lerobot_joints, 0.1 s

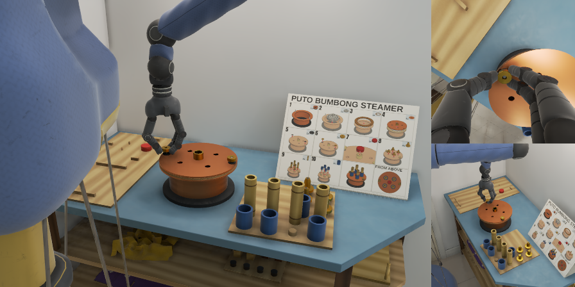R joints 92 34 -125 115 -59 -13 -129, 605 -169 136, 0 0 -100, 45 -89 0, 17, tips 0 -21 176, 15 19 178, -15 19 177. Torso joints 904. Base. Camera -616 -450 696, 91 9 -40, 10 -100 0
{"j1.pos": 91.6, "j2.pos": 34.0, "j3.pos": -124.8, "j4.pos": 115.3, "j5.pos": -58.7, "j6.pos": -12.7, "j7.pos": -129.3, "grip.pos": 11, "thumb_x.pos": 0.0, "thumb_y.pos": -20.6, "thumb_z.pos": 175.7, "index_x.pos": 15.2, "index_y.pos": 19.5, "index_z.pos": 177.6, "middle_x.pos": -15.2, "middle_y.pos": 18.5, "middle_z.pos": 177.3, "t1.pos": 904.3, "forward.pos": 0.0, "left.pos": 0.0, "turn_left.pos": 0.0}

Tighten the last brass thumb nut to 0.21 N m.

{"j1.pos": 90.3, "j2.pos": 34.7, "j3.pos": -122.1, "j4.pos": 115.4, "j5.pos": -61.1, "j6.pos": -13.2, "j7.pos": -105.5, "grip.pos": 2, "thumb_x.pos": 0.0, "thumb_y.pos": -9.5, "thumb_z.pos": 171.7, "index_x.pos": 15.2, "index_y.pos": 9.8, "index_z.pos": 174.7, "middle_x.pos": -15.2, "middle_y.pos": 10.9, "middle_z.pos": 175.3, "t1.pos": 900.2, "forward.pos": 0.0, "left.pos": -0.1, "turn_left.pos": 0.0}
